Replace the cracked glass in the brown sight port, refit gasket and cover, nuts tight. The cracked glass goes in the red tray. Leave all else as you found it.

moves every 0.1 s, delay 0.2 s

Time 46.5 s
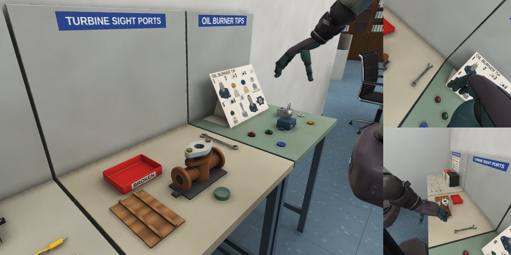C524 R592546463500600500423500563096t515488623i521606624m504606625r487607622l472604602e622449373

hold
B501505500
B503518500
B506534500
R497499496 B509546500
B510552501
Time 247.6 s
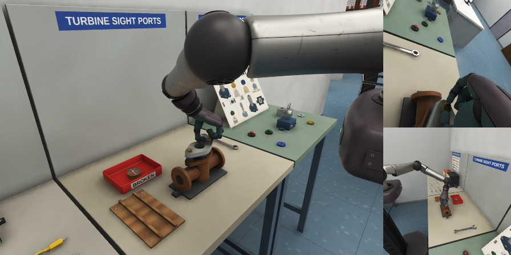C524 R514594429500600499594500534006t518531607i518561608m506544574r490541566l478539559e511510338

Rt501507496i501493495m500500497r500500497l501500497
Rt501510495i502491494
R501499500500513501500t501508496i502491495m500500497r500500497l501500497
R501499499500536501500t501510496i502489495m500500497r500500497
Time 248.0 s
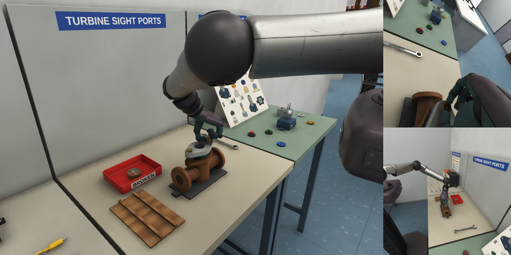C524 R514595429500600500593500537005t518532606i518560608m507544573r490541565l479539558e511511337

R500500500500557501500m500500497r500500497l500500498
R500500500499568500500m500500497r500500497l500500498
R499500500499571500500
R499500500499572500500t501510495m500500497r500501497l500501498
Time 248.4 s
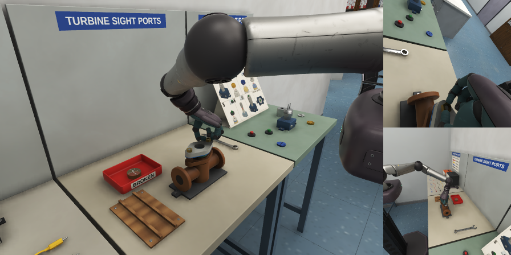C524 R514595429499600501600501493005t518532606i518560608m507544568r490540561l479539555e511511352

R499500500499572500500
R500500501499571501500m500500497r500501498l500501498
R500500501500571501500
R500500501500571501500m500501498r499501499l500501499
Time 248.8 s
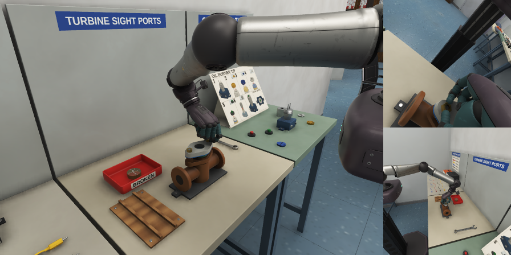C524 R513595429500600501567500426005t518532606i518560608m507544565r490541558l479540553e514510369

R500500502500572501500
R501500502500572501500e505478508
R501500502500572501500r500501499
R501500502500571500500
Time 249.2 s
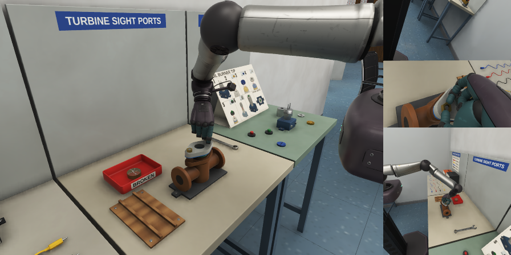C524 R513595430500600500488500401005t518532606i518560608m507545563r490542557l478541551e519503380

R501500502500571500500
R502500501500571500500e497471479
R502500501500571501500
R502500501500571501500e494474464
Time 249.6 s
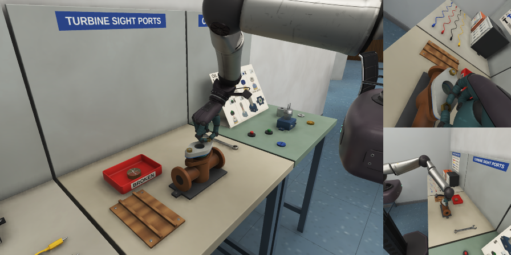C524 R513595430500600500416500446005t519532606i518560608m507545562r490543556l478541551e519494378

R502500500500571500500
R502500500500571500500e495477452
R502500500500571500500
R502500499500571500500e500480454
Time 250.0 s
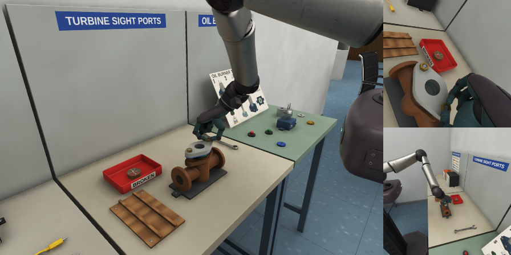C524 R514595431500600500408500540005t519532606i518560608m507545562r490543556l478541551e517481363

R502500499500571499500
R502500499500571499500
R501500499500571499500
R501500499500571500500
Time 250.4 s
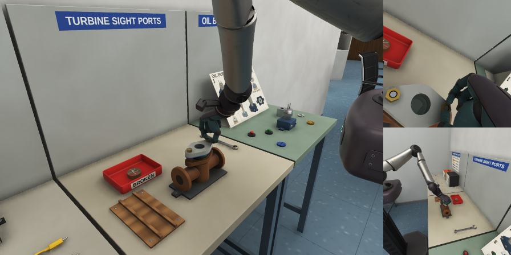C524 R514595430499600500461500592005t518532607i518560608m507545562r490543556l478541551e517476352

R501500499500571500500e496510509
R500500499500571500500
R500500499500571499500t500505497i501494497
R500500499499570499500t501500500i500499500
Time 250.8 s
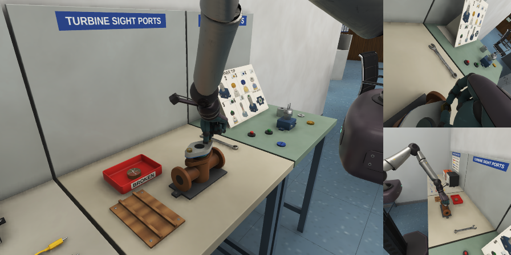C524 R515595430499600500545500589005t518532607i518560608m507545562r490543556l478541551e518474350

R500500499499557500500t500498500i500502500
R500500500499534500500t500495500i500504500
Rt499493500i499508499m500499503r500499502l500499501
R500499502500503500500t499494500m500498507r500499504l501497503
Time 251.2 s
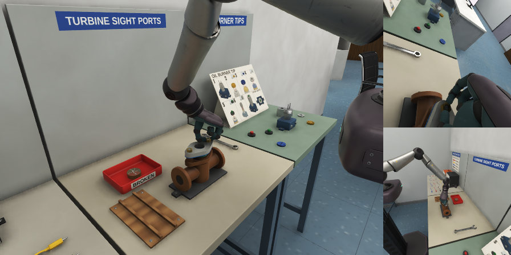C524 R514595429500600500596500527006t519531607i518560608m507545562r490543556l478541551e516482361

Rt499499500i499503500m500498507l501498505
Rm500500506r500499506l500499503
R502500502500487500500m500501505l500500502
R502500502500464500500t500501500r500499505l500500502e501485480
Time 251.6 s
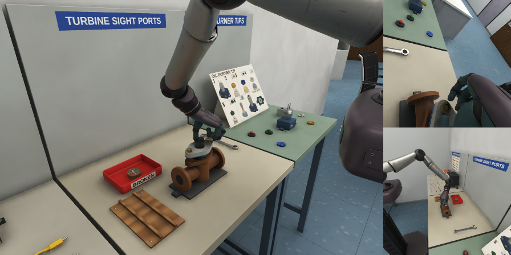C524 R514595429500600500599500514016t518524607i517568608m507543569r490542560l479539554e516484363

R502499502500443500500r500500502
R502498501500432500500r500500502l501500502
R502498501500429500500m500500501
R501499501500428500500l500500502
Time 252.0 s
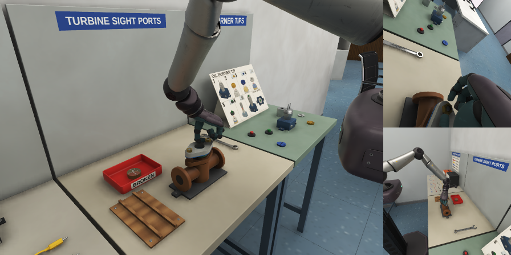C524 R514595430500600500589500546014t517526607i517567608m507544573r490540565l478539557e517480358

R500499501500428500500
R500500501501428500500
R500499500500428501500e496511505
R500500500500428501500
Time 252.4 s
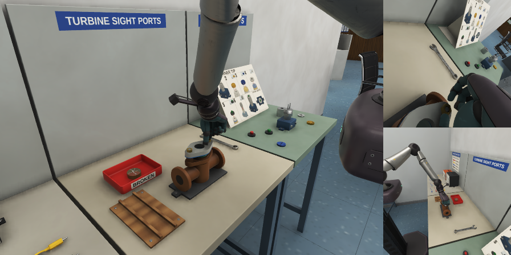C524 R515595431501600500512500599014t517526607i517567608m507544574r490540566l478539559e518473350

R500499499499428501500
R500500500500428501500e498523542
R500499500500428501500e501525547
R500500499500428501500
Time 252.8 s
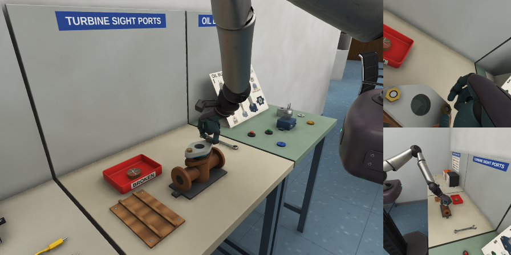C524 R514595431501600500440500580014t517526607i517567608m507544574r490540566l478539559e517478355

R501499499499428500500e505528544
R501499499499428500500
R502500499499428500500
R502500498499428500500e504532525
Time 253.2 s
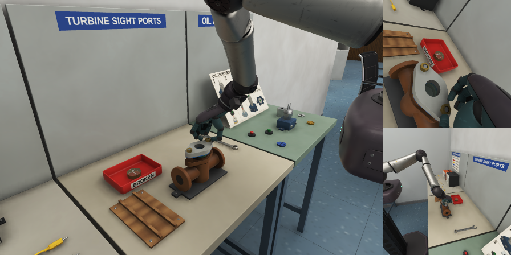C524 R513595431500600501400500507014t517526607i517567608m507544574r490540566l478539559e518486370

R502500498499429500500
R502499498499429500500
R502499498499429500500
R502499498499429499500
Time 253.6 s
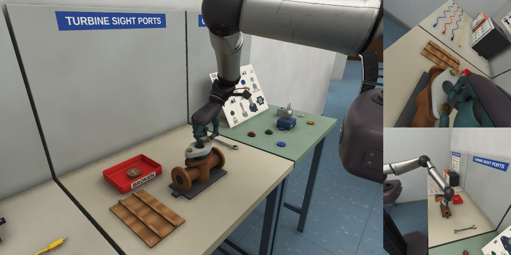C524 R513595430500600501439501421014t517526607i517567608m507544574r490540566l478539559e519499380

R502500499500429499500
R502500498500430500500e490523475
R502500498500430500500
R502499498500430500500
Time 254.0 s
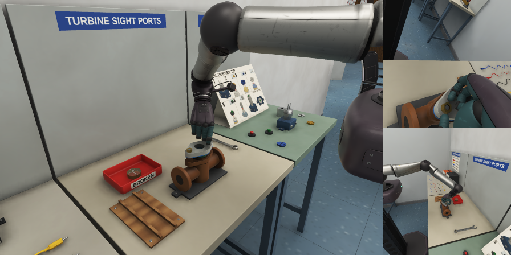C524 R513595430500600501521501402014t517526607i517567608m507544574r490540566l478539559e517507376

R502500499500429500500
R502499500500429499500
R503499500501429499500t500505500i501495500
R503499500501429500500
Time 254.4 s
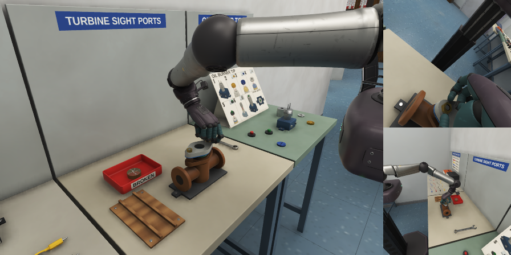C524 R514595429499600500588501452014t517526607i517567608m507544574r490540566l478539559e512512359

R504499500501442500500i501494500
R503498501501464499500t500502500i500495500
Ri500499500
Rt500499499i500499499
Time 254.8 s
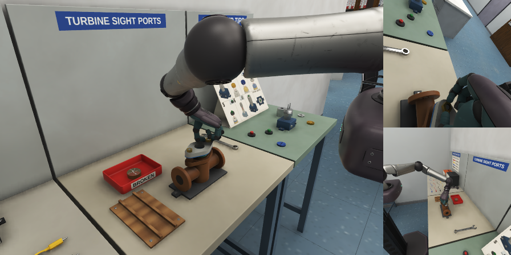C524 R514595429500600500596500528007t518531607i518562608m507544574r490540566l478539559e511511338

Rt500502498i501495497m500500499r500500499l501500499
Rt501506496i502491495m500500497r500500497l501500497
R501500499500514501500t502513494i503486492
R500500499500536501500t502519489i504481487m500500497r500500497l501500497
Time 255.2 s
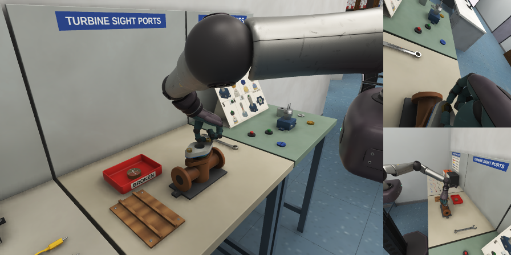C524 R514595430501600500594499535006t517531606i518560608m507544574r490540566l479539559e511511337

R499500500500557501500t502520489i503480487m500500497r500500497
R499501500499568501500t502521488i502478486m500500497r500500497l500501498
R499501500499571500500m500500497r500500497l500500498
R499501500499572500500i505477485m500500497r500500497l500500498
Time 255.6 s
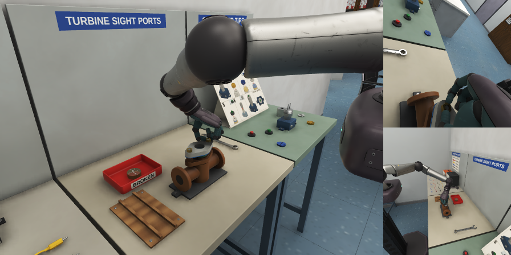C524 R514595429500600501600500501004t518532606i519560608m507544570r490540562l479539556e511512347

R499501500499572500500m500500497l500501498
R499501501500572501500t503521487m500500497r500501497e514491547
R499501501500572501500
R499501501500572501500m500501498l500501499
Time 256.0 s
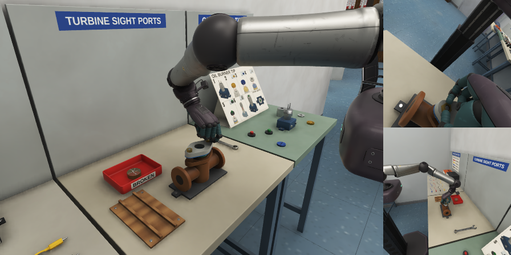C524 R514595429501600501566500425004t518533607i518560608m507544566r490540559l479540553e515510370

R500501502499572501500r499501499
R500501502499572501500
R500501502500573501500
R501501502500573501500r500502499l500501499e499474491
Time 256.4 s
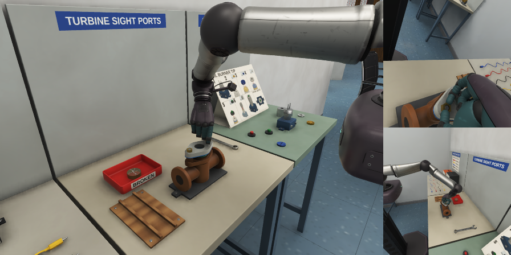C524 R513595430500600501486501401005t519532607i518560608m507545563r490541557l478541552e518504379

R501501502500573501500
R502501502500572501500
R502501501500572500500e495471470
R502501501500572500500
